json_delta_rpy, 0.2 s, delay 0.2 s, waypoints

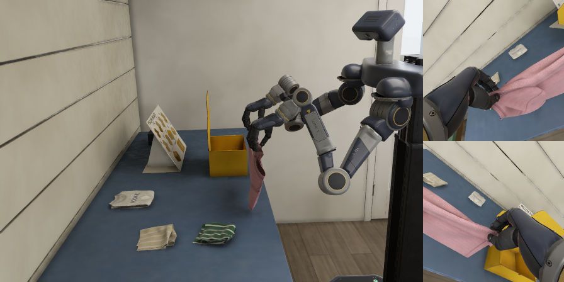R 530 -106 280, 24 0 -97, 97 0 24, 0, tips 16 41 123, 21 57 125, 4 55 125, -13 52 122, -28 54 109. L 529 162 280, 23 0 -97, -97 -1 -23, 2, tips 16 -39 123, 21 -57 125, 4 -56 125, -13 -50 122, -28 -52 109. Base. Camera 645 1570 728, 3 -96 -29, -100 -2 -4

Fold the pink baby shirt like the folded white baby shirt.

{"right": {"position": {"x": 0.7, "y": -1.1, "z": 0.8}, "rotation": {"roll": 0.0, "pitch": 0.2, "yaw": 0.0}, "thumb": {"thumb_x": 0.3, "thumb_y": 7.6, "thumb_z": -2.9}, "index": {"index_x": -0.3, "index_y": -6.5, "index_z": -2.2}, "middle": {"middle_x": 0.2, "middle_y": -1.2, "middle_z": -0.2}, "ring": {"ring_x": 0.0, "ring_y": -0.1, "ring_z": 0.0}, "little": {"little_x": 0.0, "little_y": -0.1, "little_z": 0.0}}, "left": {"position": {"x": 0.2, "y": 1.0, "z": 0.9}, "grip": 0.00, "thumb": {"thumb_x": 0.2, "thumb_y": -9.8, "thumb_z": -3.3}, "index": {"index_x": -0.5, "index_y": 7.9, "index_z": -2.9}, "middle": {"middle_x": 0.3, "middle_y": 3.6, "middle_z": -1.4}, "ring": {"ring_x": 0.1, "ring_y": 0.3, "ring_z": -0.1}, "little": {"little_x": 0.1, "little_y": 0.0, "little_z": 0.0}}, "base": {"forward": 0.2, "left": 0.2, "turn_left": 0.0}}
